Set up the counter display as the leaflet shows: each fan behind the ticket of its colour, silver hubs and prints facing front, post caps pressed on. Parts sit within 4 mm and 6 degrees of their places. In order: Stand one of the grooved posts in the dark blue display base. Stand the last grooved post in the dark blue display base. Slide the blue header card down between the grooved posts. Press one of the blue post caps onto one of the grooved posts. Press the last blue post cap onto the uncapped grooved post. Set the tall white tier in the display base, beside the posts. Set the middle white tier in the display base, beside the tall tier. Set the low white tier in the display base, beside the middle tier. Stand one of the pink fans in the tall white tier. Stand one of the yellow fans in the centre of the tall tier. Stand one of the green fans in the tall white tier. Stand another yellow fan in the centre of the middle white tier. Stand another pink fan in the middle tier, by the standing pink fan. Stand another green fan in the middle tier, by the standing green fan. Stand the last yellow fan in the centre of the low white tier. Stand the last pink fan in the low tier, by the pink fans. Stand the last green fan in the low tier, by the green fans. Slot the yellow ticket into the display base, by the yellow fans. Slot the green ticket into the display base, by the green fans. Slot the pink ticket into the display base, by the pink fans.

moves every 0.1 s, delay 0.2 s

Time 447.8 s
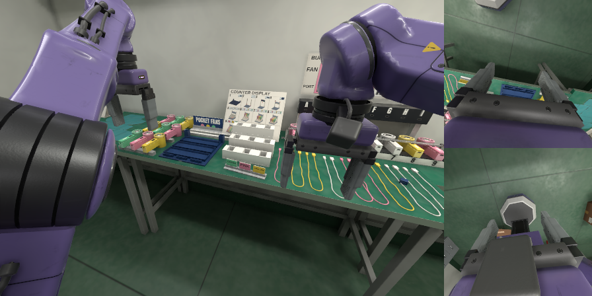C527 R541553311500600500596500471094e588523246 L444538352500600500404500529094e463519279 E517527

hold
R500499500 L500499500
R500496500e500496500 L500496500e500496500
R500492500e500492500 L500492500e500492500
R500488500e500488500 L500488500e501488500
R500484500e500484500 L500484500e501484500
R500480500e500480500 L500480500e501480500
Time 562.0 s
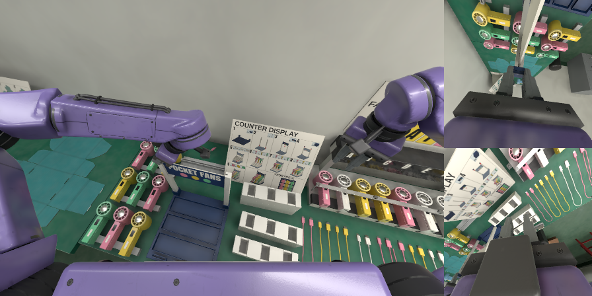C554 R582600309500600500571500430024e633567247 L450613321440579516474500403022e404546295 E500554

hold
hold
L497505502
L497499502
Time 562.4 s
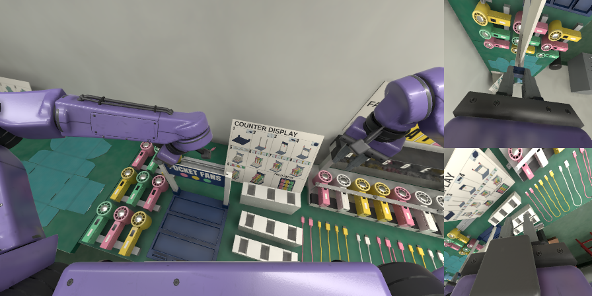C554 R582601310500600500571500430024e633568247 L450614322439578516475501403022e404546296 E500554

L497496502
L498493500
hold
hold
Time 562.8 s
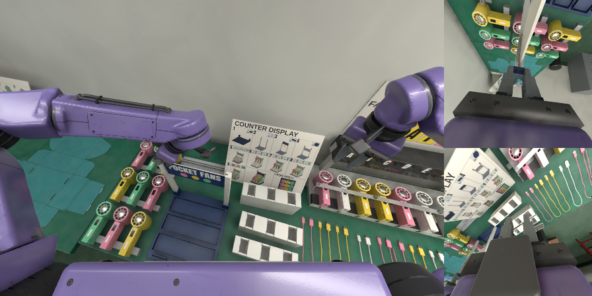C554 R582600309500600500571500430024e633567246 L450613321440579515474500403022e404545294 E500554

hold
hold
hold
L500504500
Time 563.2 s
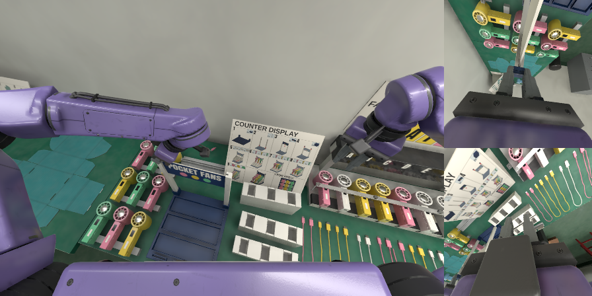C554 R582600309500600500571500430024e633567247 L449612321441579516474500403022e403545294 E500554

L500507500
L500507499
hold
hold
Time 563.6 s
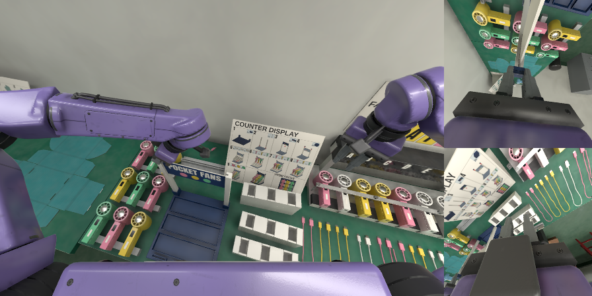C554 R582600309500600500571500430024e633567246 L450613321441579515474500403022e404545294 E500554

L500501500
hold
L500501500500500500518
hold
hold
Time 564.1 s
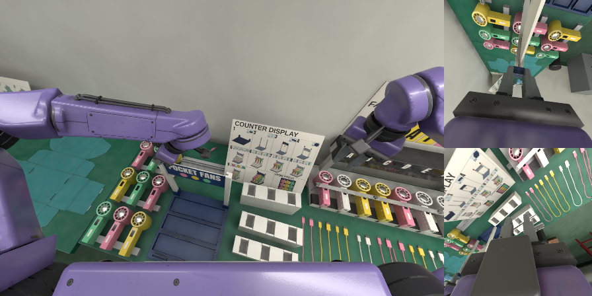C554 R582600309500600500571500430024e633567246 L450613321440579515474500403034e404546295 E500554

hold
hold
L500495500
L499489500500500499500
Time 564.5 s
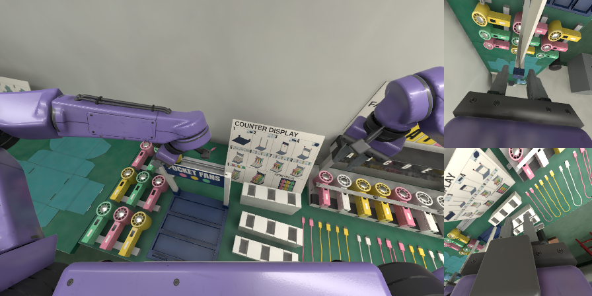C554 R582600309500600500571500430024e633567246 L450614321440579516474500403040e404546295 E500554

L494478498500499496500
L487470495500498492500e473494478
L475465490499495486500e454501464
L464466486498493480500
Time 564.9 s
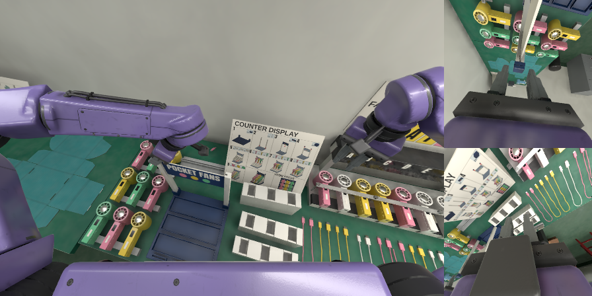C554 R582600309500600500571500430024e633567246 L448609321442580515475500403040e402544293 E500554

L454474483497490474500
L449484481497489471500
L448497480496488470500
L451505481495488472500
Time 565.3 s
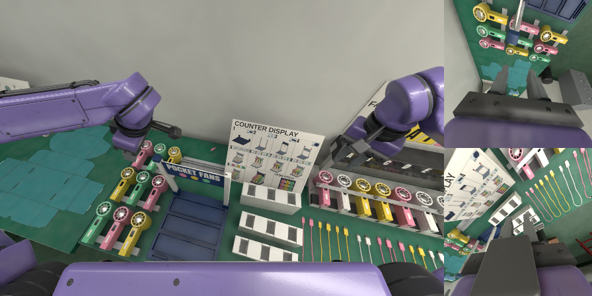C554 R582600309500600500571500430024e633567246 L434597315468594508486504401040e378551270 E500554

L461509485495490477500
L473509489496493484500
L486506495
L495503498498499497500
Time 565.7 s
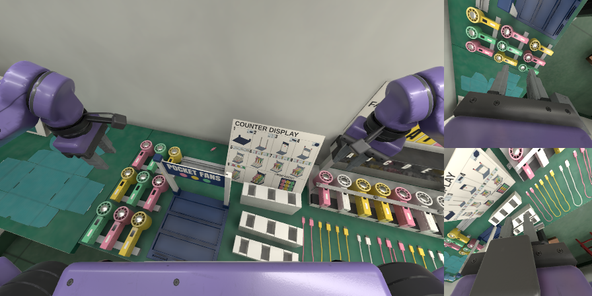C554 R582600309500600500571500430024e634567247 L419599310497600501499501400040e367566249 E500554

L499501500
hold
hold
B499500500
